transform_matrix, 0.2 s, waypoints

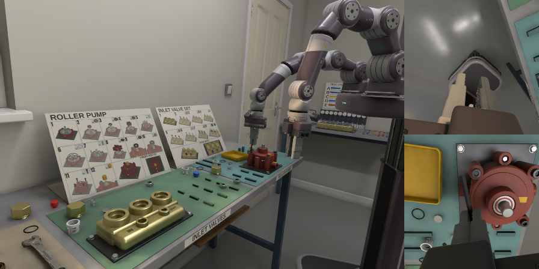R 520 85 118, 1 0 -100, -98 19 -1, 5. L 363 368 151, 0 -1 -100, 52 -85 1, 19. Base. Camera 453 1260 378, 26 -94 -20, -96 -28 5
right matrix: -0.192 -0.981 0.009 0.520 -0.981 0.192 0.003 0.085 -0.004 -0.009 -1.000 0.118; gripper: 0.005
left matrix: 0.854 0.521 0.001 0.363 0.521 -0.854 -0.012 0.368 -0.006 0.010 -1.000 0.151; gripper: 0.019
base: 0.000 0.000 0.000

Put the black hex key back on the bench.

right matrix: -0.186 -0.982 0.010 0.520 -0.982 0.186 0.000 0.084 -0.002 -0.010 -1.000 0.126; gripper: 0.000
left matrix: 0.854 0.521 0.001 0.363 0.520 -0.854 -0.012 0.368 -0.005 0.010 -1.000 0.151
